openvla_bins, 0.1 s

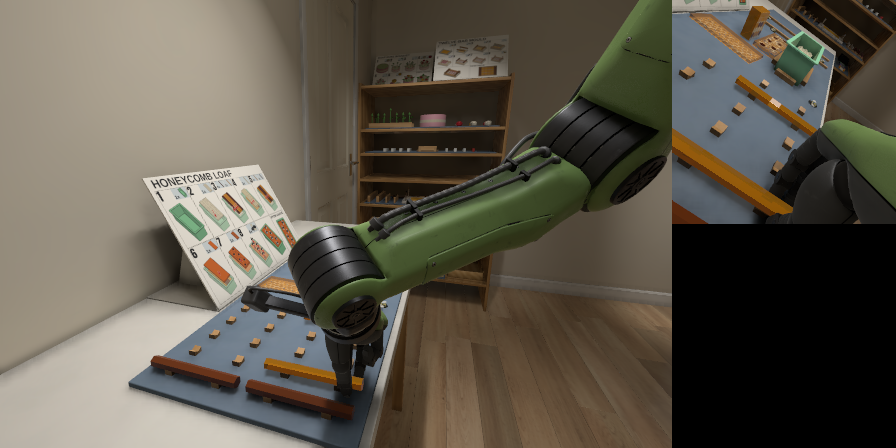R 18 205 421, 0 97 26, 31 -25 92, 11, tips 15 34 125, 24 60 126, 6 60 126, -10 41 66. Base. Camera 330, -1 -97 -25

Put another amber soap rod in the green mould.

128 127 128 128 128 128 0 128 129 127 128 127 127 128 127 127 128 128 128 128 128 128
